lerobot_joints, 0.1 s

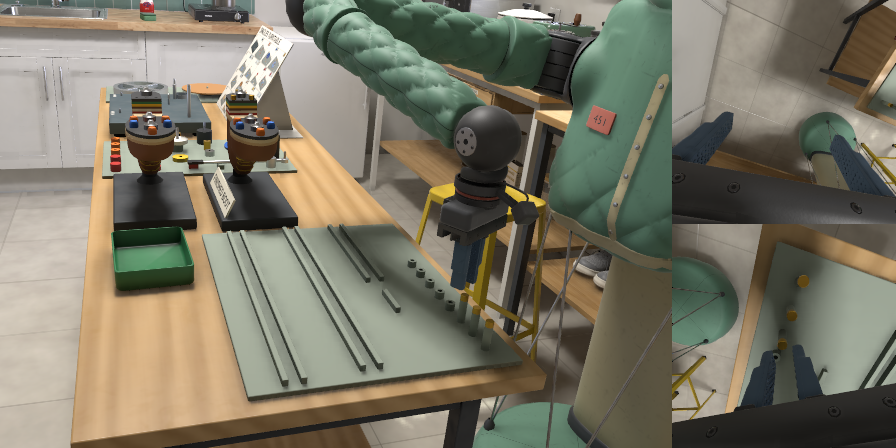R joints 102 16 -104 116 -85 75 -12, 567 131 881, 0 0 -100, 94 35 0, 21. L joints 4 111 11 114 115 -95 26, 564 564 1156, 0 0 -100, 0 -100 0, 110. Torso joints 565. Base. Camera 1141 789 1306, -44 -81 -39, -89 45 7
{"right_j1.pos": 102.0, "right_j2.pos": 16.3, "right_j3.pos": -104.0, "right_j4.pos": 116.5, "right_j5.pos": -84.9, "right_j6.pos": 75.3, "right_j7.pos": -12.4, "right_grip.pos": 19, "left_j1.pos": 3.7, "left_j2.pos": 110.7, "left_j3.pos": 11.2, "left_j4.pos": 113.7, "left_j5.pos": 114.7, "left_j6.pos": -94.6, "left_j7.pos": 26.1, "left_grip.pos": 100, "t1.pos": 564.8, "forward.pos": 0.0, "left.pos": 0.0, "turn_left.pos": 0.0}

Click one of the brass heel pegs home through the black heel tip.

{"right_j1.pos": 101.7, "right_j2.pos": 15.8, "right_j3.pos": -104.1, "right_j4.pos": 116.5, "right_j5.pos": -85.3, "right_j6.pos": 75.0, "right_j7.pos": -11.9, "right_grip.pos": 19, "left_j1.pos": 3.7, "left_j2.pos": 110.7, "left_j3.pos": 11.3, "left_j4.pos": 113.7, "left_j5.pos": 114.7, "left_j6.pos": -94.5, "left_j7.pos": 26.1, "left_grip.pos": 100, "t1.pos": 564.8, "forward.pos": 0.0, "left.pos": 0.1, "turn_left.pos": 0.0}
